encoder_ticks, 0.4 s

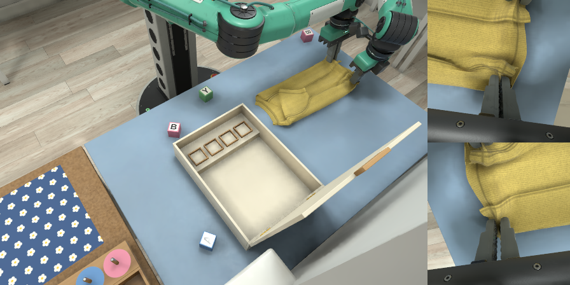R joints 87 -20 -95 72 -99 83 -84, 480 283 798, 13 3 -99, -5 -100 -4, 6. L joints 81 47 -86 96 88 -95 -133, 588 278 795, -14 4 -99, 3 100 3, 2. Torso joints 500. Camera 882 -466 1474, -43 30 -85, 56 83 1
3039,1823,964,2864,917,2995,1089,6,2971,2588,1072,3139,3051,966,532,2,500

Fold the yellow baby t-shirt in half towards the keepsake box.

3059,1866,993,2928,928,2995,1107,4,3000,2562,1077,3142,3057,918,564,2,500
